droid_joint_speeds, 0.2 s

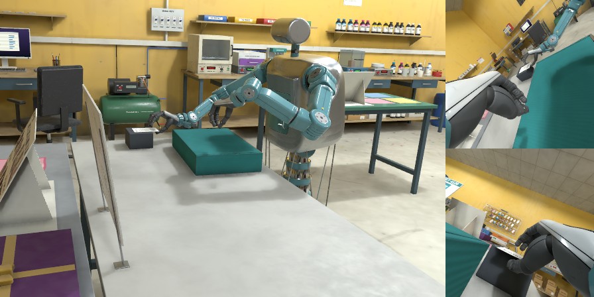R joints 59 33 -75 70 -78 -29 155, 708 -155 83, 75 40 -52, 57 -1 82, 34, tips 15 22 124, 21 71 125, 4 71 125. L joints 50 48 -22 101 -95 73 154, 539 238 183, 15 -21 -97, -55 79 -26, 4, tips 15 -37 125, 21 -56 125, 4 -57 125. Torso joints 280. Base. Camera 1167 1865 568, -36 -89 -27, -93 36 5

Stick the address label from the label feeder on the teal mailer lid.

[0.01, -0.03, 0.00, -0.04, -0.02, 0.01, 0.03, 0.71, -0.001, 0.027, 0.000, 0.000, -0.022, 0.000, 0.000, -0.021, 0.001, 0.00, 0.00, 0.00, 0.00, 0.00, 0.00, 0.00, 0.95, 0.000, 0.000, 0.000, 0.000, 0.000, 0.000, 0.000, 0.000, 0.000, 0.000, 0.000, 0.000, 0.00]
